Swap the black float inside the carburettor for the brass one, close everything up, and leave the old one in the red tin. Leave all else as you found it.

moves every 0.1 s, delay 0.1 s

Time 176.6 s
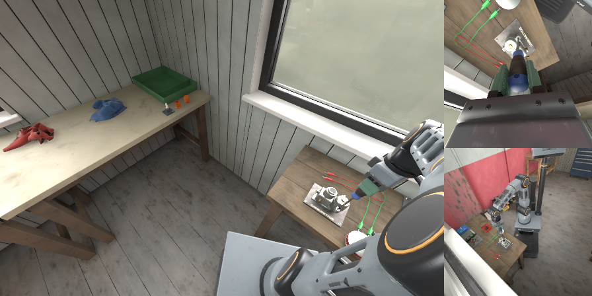C549 R604611308501600500403501475031e544536253 E512549

R498504500501560501500
R498504501500560501500
R498504502500560501500
R498504502501559501500
R498504502501560501500
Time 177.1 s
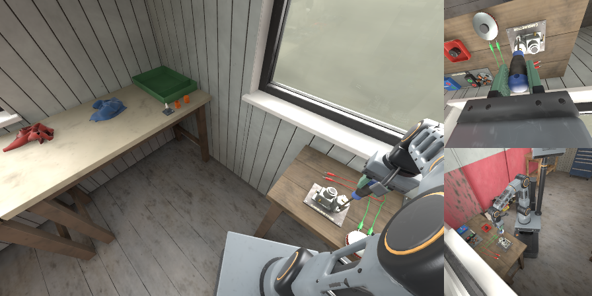C549 R604611308500600499436501577031e544536253 E512549

R499504502501560501500
R499504502501560501500
R500504502501559501500
R500504503501559501500
R501504503501559501500
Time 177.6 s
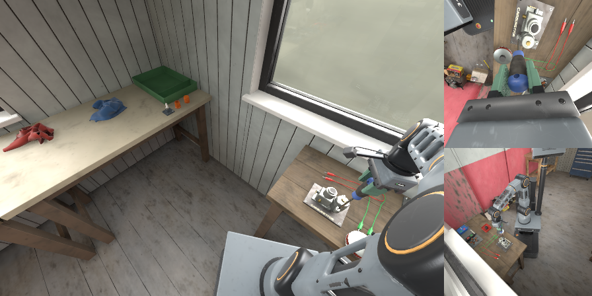C549 R603611309500600500541500591031e544536253 E512549

R501504502501560500500
R501504502501560500500
R502504501501560500500
R502503501501556500500
R501499501501535500500
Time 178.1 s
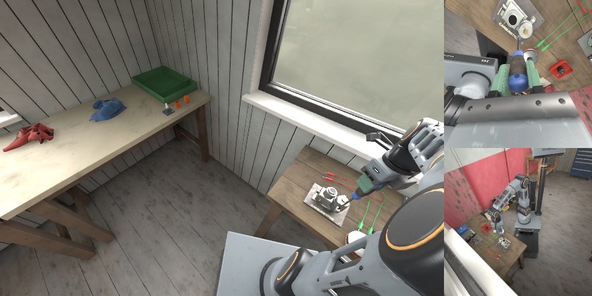C549 R604611309500600500600500503031e545536254 E512549

R500495500501508500500
R499494500501478500500
R498497500500454500500
R498499500499443500500
R499500499500441500500
